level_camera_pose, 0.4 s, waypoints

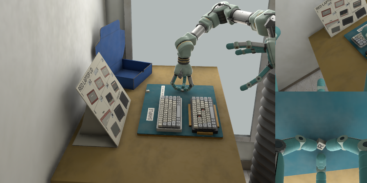R 216 782 1635, 0 100 0, -68 0 73, 19, tips 0 -16 133, 15 9 133, -16 9 133. L 307 400 1032, -89 37 28, 28 -5 96, 142, tips 0 82 147, 71 -41 147, -71 -41 147. Camera 802, -1 43 90, 100 2 0
R554695659500600500432500573019t500500500i500500500m500500500 L577600508411537528528495596142t500500500i500500500m500500500

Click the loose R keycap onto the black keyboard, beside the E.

R554697659500600500431500573000t500502500i497498500m503499500
